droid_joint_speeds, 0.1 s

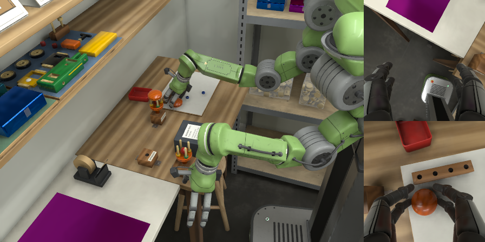R joints 4 2 38 63 143 96 -101, 626 -270 33, 39 -16 -91, -38 -93 0, 36, tips 18 -27 146, 18 25 146, -18 35 147, -18 -36 147. L joints 24 -41 84 77 133 133 -147, 431 342 151, 25 7 -97, 26 -96 0, 126, tips 18 74 147, 18 -74 147, -18 -74 147, -18 74 147. Torso joints 793. Base. Camera 304 907 979, 18 -73 -66, -98 -18 -7

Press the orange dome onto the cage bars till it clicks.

[0.01, -0.02, 0.16, 0.06, -0.10, 0.26, -0.15, 0.65, 0.000, 0.000, 0.000, 0.000, 0.000, 0.000, 0.000, -0.019, 0.001, 0.000, 0.009, 0.001, 0.00, 0.00, 0.00, 0.00, 0.00, 0.00, 0.00, 0.00, 0.000, 0.000, 0.000, 0.000, 0.000, 0.000, 0.000, 0.000, 0.000, 0.000, 0.000, 0.000, 0.000, 0.000, 0.000, 0.00]
